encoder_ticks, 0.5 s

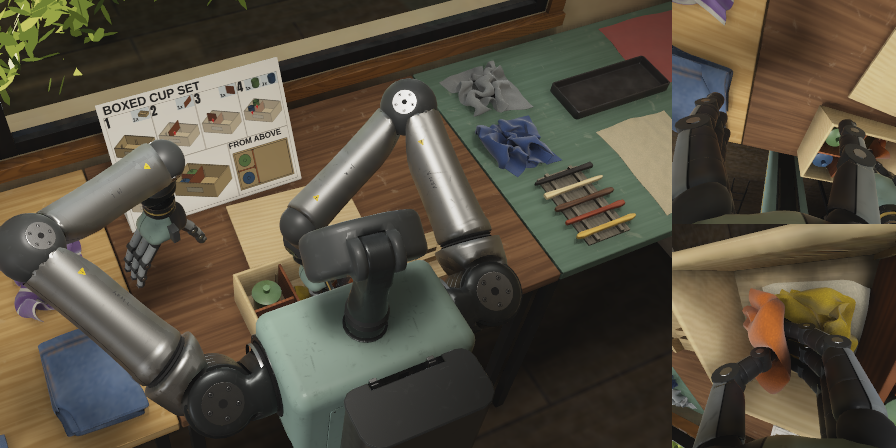R joints 119 5 -119 127 -71 16 112, 357 -111 66, 1 -34 -94, -2 94 -34, 1, tips 0 -12 142, 23 6 145, 0 7 146, -23 5 145. L joints 134 37 -123 115 -71 28 -93, 482 199 196, 1 -1 -100, 23 -97 1, 126, tips 0 76 145, 23 -74 147, 0 -74 147, -23 -74 147. Torso joints 613. Base. Camera -525 382 1554, 55 -30 -78, -42 -91 5
3399,2109,692,3494,1239,2234,3321,1,0,-12,142,23,6,145,0,7,146,-23,5,145,3571,2468,651,3356,1237,2372,985,126,0,76,145,23,-74,147,0,-74,147,-23,-74,147,613,0,0,2048

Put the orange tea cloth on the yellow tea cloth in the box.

3381,2108,702,3488,1258,2207,3332,1,0,-8,142,23,6,145,0,4,145,-23,4,145,3571,2468,651,3356,1237,2372,985,126,0,75,145,23,-74,147,0,-74,147,-23,-73,147,613,0,0,2048
